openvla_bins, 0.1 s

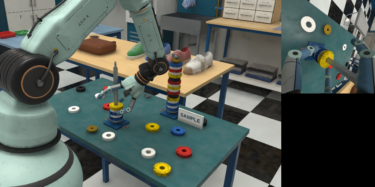R -101 46 1135, -66 64 40, -47 -76 45, 104, tips 0 -37 147, 65 37 148, -59 34 147. Base. Camera 612, 2 -91 -41

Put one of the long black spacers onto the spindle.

141 121 123 128 129 127 174 128 128 128 125 126 128 131 126 128 128 128 128
